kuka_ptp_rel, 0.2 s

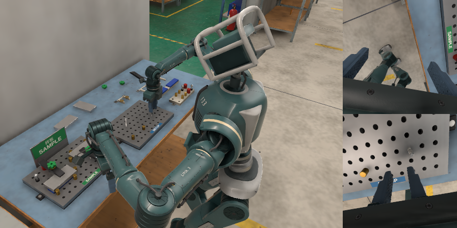R joints 100 50 -109 112 -88 77 -107, 422 -209 99, 0 0 -100, -21 -98 0, 28. L joints 117 77 -108 117 99 -94 86, 373 349 194, 0 0 -100, 72 -70 0, 110. Torso joints 387. Base. Camera -1 888 941, 23 -77 -60, -95 -31 5

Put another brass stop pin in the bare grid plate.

R: PTP_REL {A1 0.65, A2 8.08, A3 -0.30, A4 1.45, A5 -0.78, A6 1.30, A7 -6.40}
